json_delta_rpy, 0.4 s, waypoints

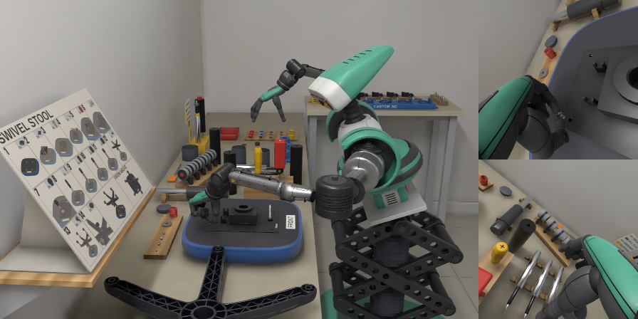R 426 -265 284, 0 0 -100, 100 0 0, 96, tips 15 -12 123, 21 106 124, 4 106 125, -13 107 122, -28 104 102. L 590 262 81, 1 -1 -100, -71 70 -1, 1, tips 18 -34 106, 19 -56 107, 6 -43 69, -10 -41 62, -21 -40 56. Base. Camera 339 1682 777, 10 -94 -32, -99 -10 -2

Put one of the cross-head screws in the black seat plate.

{"left": {"position": {"x": -2.8, "y": 1.5, "z": -3.5}, "rotation": {"roll": -0.6, "pitch": -0.9, "yaw": 0.0}, "grip": 0.00, "thumb": {"thumb_x": 0.0, "thumb_y": -1.0, "thumb_z": -0.1}, "index": {"index_x": 0.0, "index_y": 1.9, "index_z": -1.0}, "middle": {"middle_x": -0.1, "middle_y": 0.1, "middle_z": 0.5}, "ring": {"ring_x": -0.2, "ring_y": -0.1, "ring_z": -0.3}, "little": {"little_x": 0.1, "little_y": -0.8, "little_z": -0.8}}, "base": {"forward": 0.0, "left": -0.2, "turn_left": 0.0}}
